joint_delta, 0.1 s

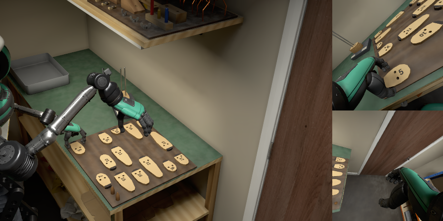R joints 81 65 -52 97 -115 91 -143, 524 -362 478, 1 0 -100, 98 -21 1, 61, tips 15 9 124, 21 85 126, 4 85 125, -12 86 122, -28 88 109. L joints -17 28 -31 120 -20 -72 64, 328 169 35, 2 1 -100, -94 -34 -3, 61, tips 15 -9 124, 24 -86 126, 6 -84 126, -10 -40 66, -21 -39 59. Torso joints 427. Base. Camera 329 -1376 1248, 24 80 -56, 96 -27 3

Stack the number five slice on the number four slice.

R500500500500500500500501t500499500i500500500m500500500r500500500l500500500 L500497498483494515506492t500496500i500503500m500506500r500500500l500500500 B500500500
